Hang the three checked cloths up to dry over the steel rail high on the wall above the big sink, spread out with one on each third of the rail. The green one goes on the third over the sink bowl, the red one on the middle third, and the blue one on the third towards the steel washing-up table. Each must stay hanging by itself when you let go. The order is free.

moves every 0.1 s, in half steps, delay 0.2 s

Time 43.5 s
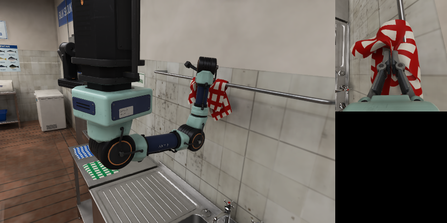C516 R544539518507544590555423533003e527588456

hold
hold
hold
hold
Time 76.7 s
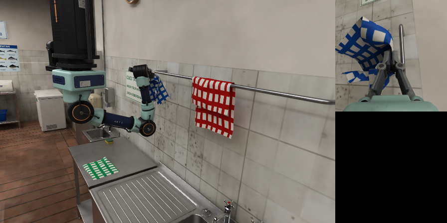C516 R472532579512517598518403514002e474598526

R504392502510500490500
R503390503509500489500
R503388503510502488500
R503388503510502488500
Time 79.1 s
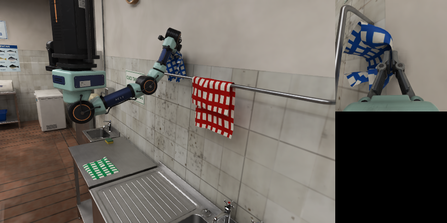C516 R509503604505538592544416532002e472547530

hold
hold
hold
hold
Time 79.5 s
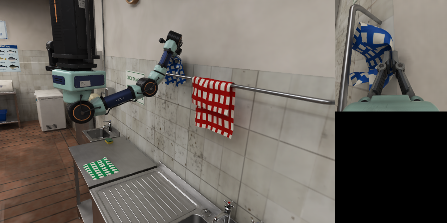C516 R508507604503541591547419535002e472548530

hold
hold
hold
hold
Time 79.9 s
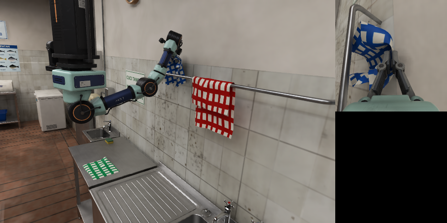C516 R508507604503541591547419535002e472548530

hold
hold
hold
hold
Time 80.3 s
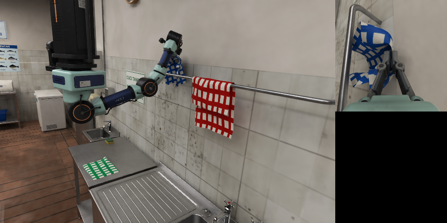C516 R508507604503541591547419535002e472548530

hold
hold
hold
hold
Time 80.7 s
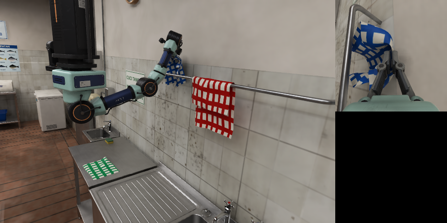C516 R508507604503541591547419535002e472548530

R489512491
R475524482
R464540474
R457550469
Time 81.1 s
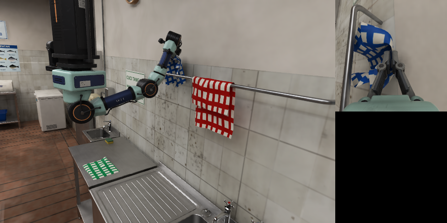C516 R506509602504541591547419534002e473553531

R458556471501498499500
R465558475503498497500
R474562481504498493500
R482560487507498487500
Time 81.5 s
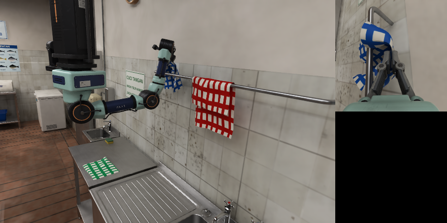C516 R498519596505539592546417532002e475570531

R486552491512498480500
R487540493518498475500
R490532493520498472500
R492528494520498472500
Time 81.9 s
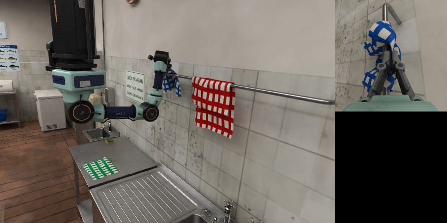C516 R494530594509530595534409525002e474587530

R493526496520500472500
R496524496520500472500
R497524497522500471500
R499522499522500471500
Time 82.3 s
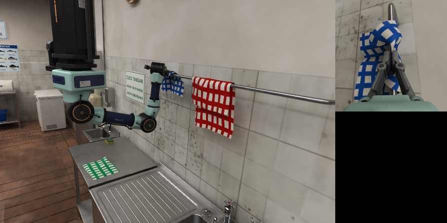C516 R493535593513513598515402511002e471602528

R500522500522500471500
R501522501522500471500
R501522501522500471500
R501522501522500471500
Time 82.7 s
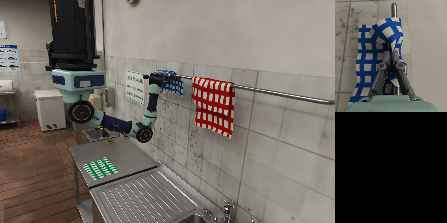C516 R493540593514496599494400496002e466616525

R503522503522498471500
R503522503522498471500
R503522503522500471500
R503524503523500472500
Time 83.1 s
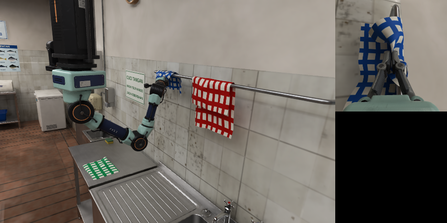C516 R493544593511478597473406481002e459627521

R503522503523500472500
R504522502520500472500
R504518502518500475500
R503514500513500482500
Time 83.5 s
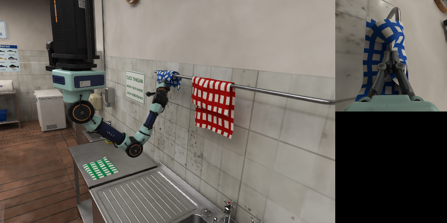C516 R494549594505461592455417468002e454634518

R501508501507500490500
R500502500
R500500500501500499500
hold
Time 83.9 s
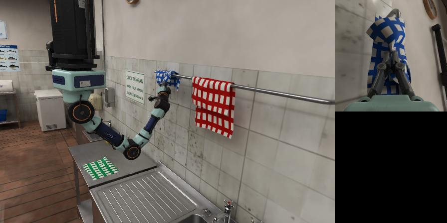C516 R494551594501456590448423463002e452636518

hold
hold
hold
hold
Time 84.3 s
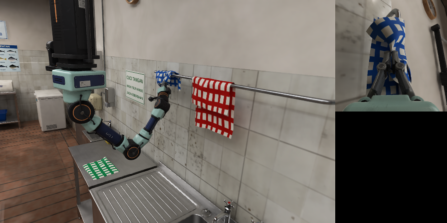C516 R494551594501455589448423462002e452636517

hold
hold
hold
hold
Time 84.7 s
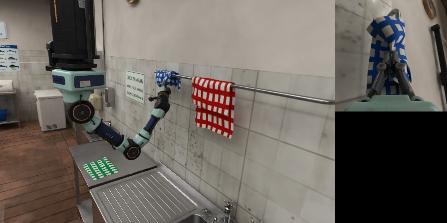C516 R494551594501455589448423462002e452636517

hold
hold
hold
hold
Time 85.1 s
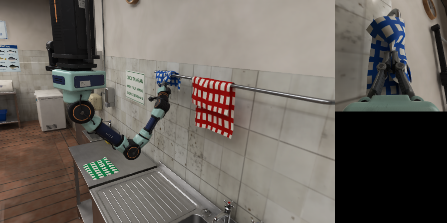C516 R494551594501455589448423462002e452636518

hold
hold
hold
hold
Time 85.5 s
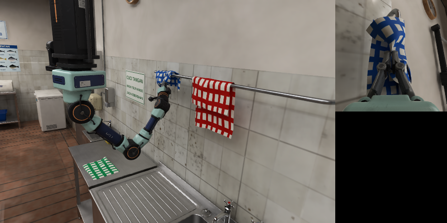C516 R494551594501455589448423462002e452636517

hold
hold
hold
hold
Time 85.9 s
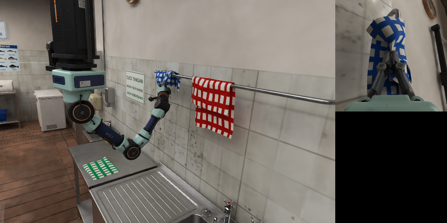C516 R494551594501455589448423462002e452636517

R500500500500500500540
R500500500500500500540
R500500500500500500540
R500500500500500500540
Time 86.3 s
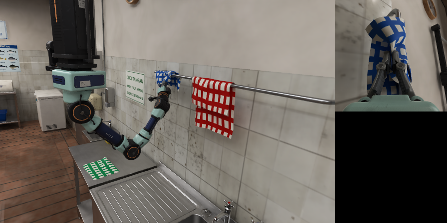C516 R494551594501455589448423462007e452636518

R500500500500500500538
hold
hold
hold
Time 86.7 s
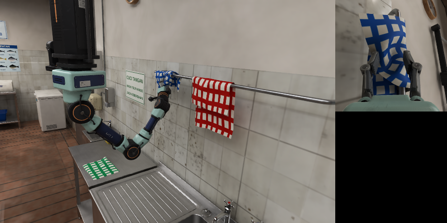C516 R494551594501455589448423462063e452636518

hold
hold
R500506500
R500518500
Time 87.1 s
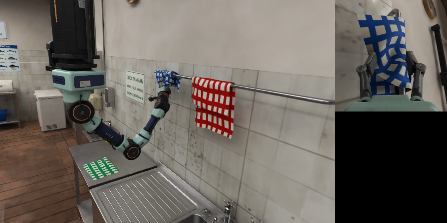C516 R494551594501455589448423462062e452636517

R501534501
R503548500
R504556499
R503560497
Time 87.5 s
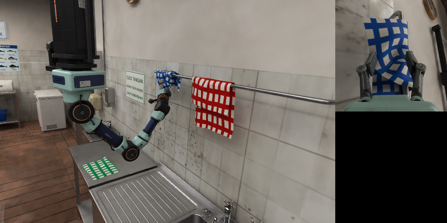C516 R495557594501455589448423462062e449639516

R495560489497500503500
R479558473496500507500
R466554458493500510500
R456550451491500511500
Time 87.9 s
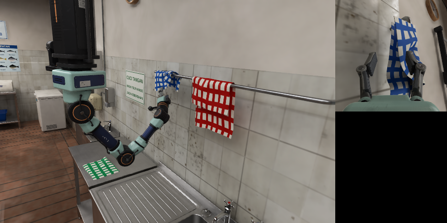C516 R493569591502457590450422464062e442645511

R456542451491498511500
R463532458493498510500
R475522471494498506500
R488510487
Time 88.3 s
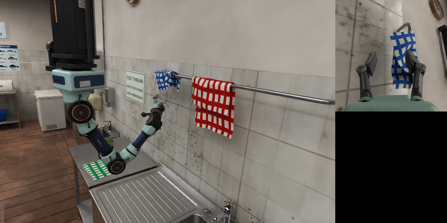C516 R485578581505462592456416468062e432653503

R496502496500500500500
hold
hold
hold
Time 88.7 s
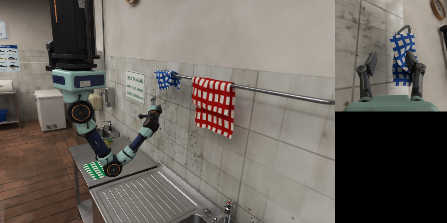C516 R483580579506463593457415469062e430654502

hold
hold
hold
hold
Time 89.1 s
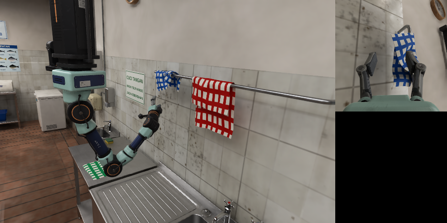C516 R483579579506463593457415469062e430654502

hold
hold
hold
hold
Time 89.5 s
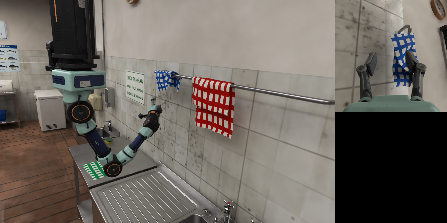C516 R483579579506463593457415469062e430654502

hold
hold
hold
hold
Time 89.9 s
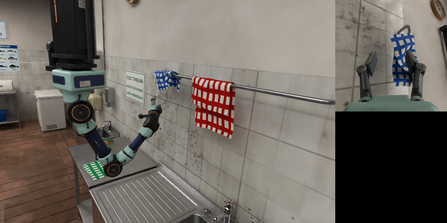C516 R483579579506463593457415469062e430654502

hold
R493518501496500507514
R484536504488500514500
R474556508483500519500
R467568509480502525500
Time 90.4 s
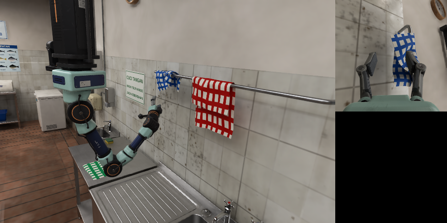C516 R482582580507465594459413471067e427655501

R462578509477502528500
R462578509475502529500
R464576509475500529500
R464576509475500529500
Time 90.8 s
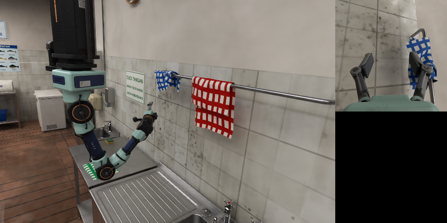C516 R475596581513481597476404485076e417658497

R464576509477500528500
R464576509477500528500
R463576508477500528500
R463576508477502528500
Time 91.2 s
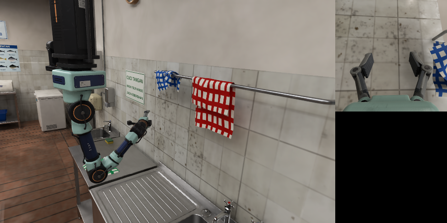C516 R468612583515500599496400501076e408660493

R463574508475502526500
R464574509474500528500
R462578509475500529500
R463576508477500528500
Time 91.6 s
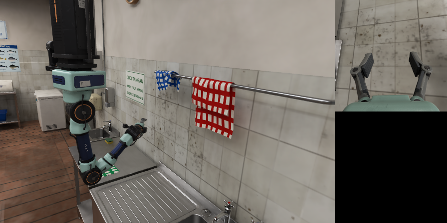C516 R460628585514520597516403518076e402661490

R463576508477502528500
R463574508477502528500
R460576508475500529500
R462574506475500529500
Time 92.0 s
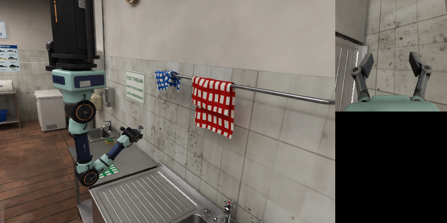C516 R453644587509538592536413533076e399661488

R463576508477500528500
R463574508477500528500
R462574506477500528500
R462574506475502529500
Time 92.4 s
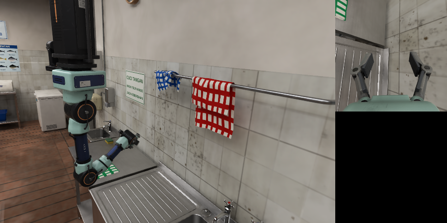C516 R445660589500554584553428545076e399661488

R462576506475502529500
R463572508475500526500
R462572506477500528500
R462572506477500528500
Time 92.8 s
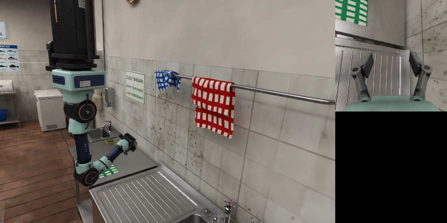C516 R437676590489566574566449555076e400661489

R463574505477502528500
R463572508477502528500
R462572506477500528500
R462570506478500526500
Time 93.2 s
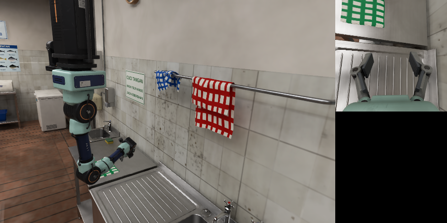C516 R429691592475574563575473561076e402660493

R469558505481500524500
R477544502485502517500
R487524501491500508500
R496508498497500503500
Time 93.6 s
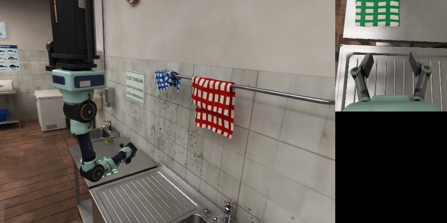C516 R421705593461576552577497563076e405660498

hold
hold
B501500500
B507498500
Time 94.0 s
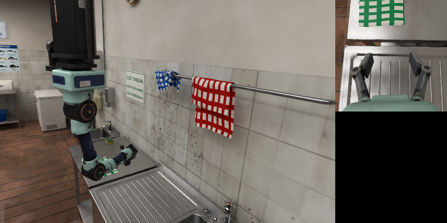C516 R420707593459577550578500563076e405660498

B517495500
B529491500
B541487500
B550484500
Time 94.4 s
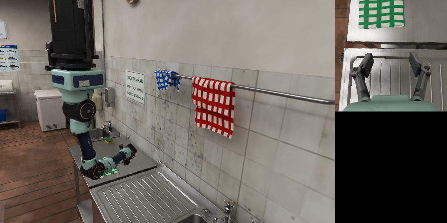C516 R416707598459577550578500563076e401660503

B558482500
B562481500
B564481500
B564480501
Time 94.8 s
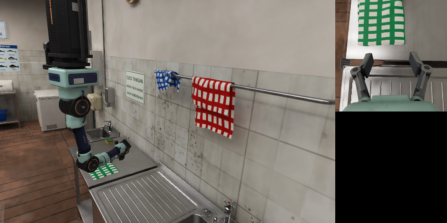C516 R401707617459577550578500563076e386660522

B559482501
B554483500
B546486500
B537488500
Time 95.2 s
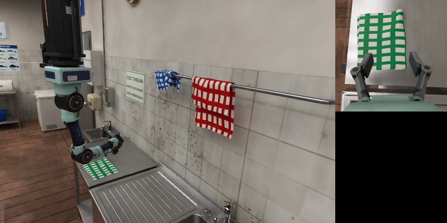C516 R384707638459577550578500563076e369660543

R501500499 B526492500
B513496500
hold
hold
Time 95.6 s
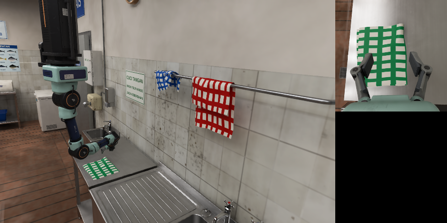C516 R377707648459577550578500563076e362660553

hold
hold
hold
R497520503
R494542508
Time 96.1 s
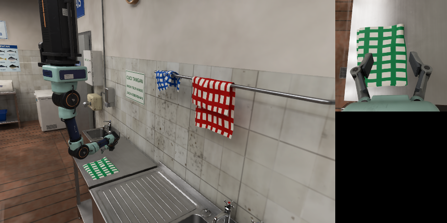C516 R377707648459577550578500563076e362660553

R491564514
R490576515
R490586515
R490586515
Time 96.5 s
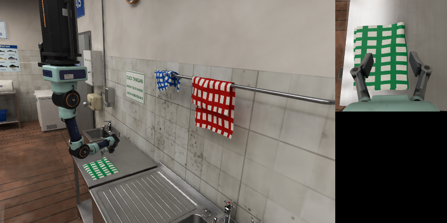C516 R376717650459576550577501563076e363659556

R491580514
R493574510
R497562506
R499548501
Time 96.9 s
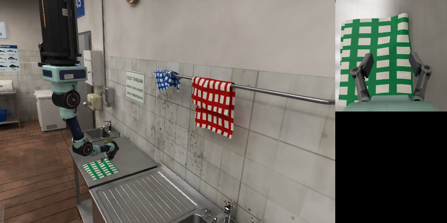C516 R374734653459576550577501563076e366657564

R500534500
R500524500
R501512499
hold
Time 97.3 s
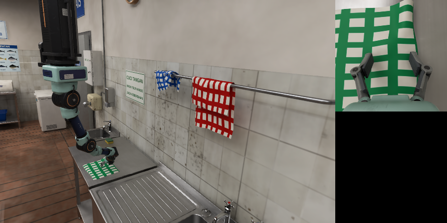C516 R373743654459576550578500563076e369655569

hold
R500502500
hold
hold
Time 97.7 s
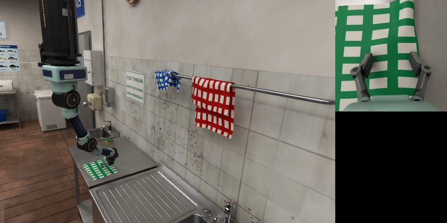C516 R373744654459576550578500563076e369655569

R508496506500500500490
R515492513500500500490
R514494512500500500490
R504498504500500500490
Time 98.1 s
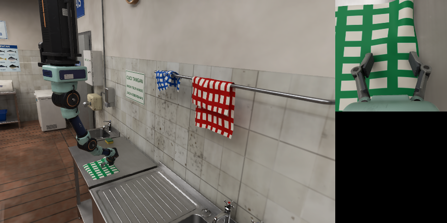C516 R375744655459576550578500563067e370654571

R499500499500500500486
hold
hold
hold
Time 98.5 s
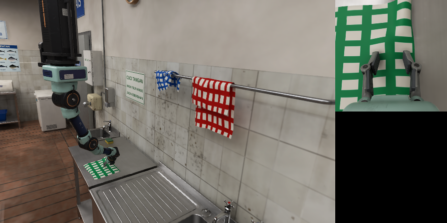C516 R375743656459576550578500563051e371654571

R500504500
hold
R499504499
hold
hold
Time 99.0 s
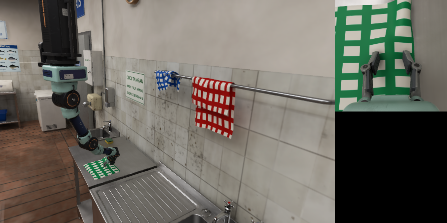C516 R376743656459576550578500563051e371654571

R499504499497500500490
R499502499497500500490
R497502497500500500490
R496504496499500501490
R497504497499500501500
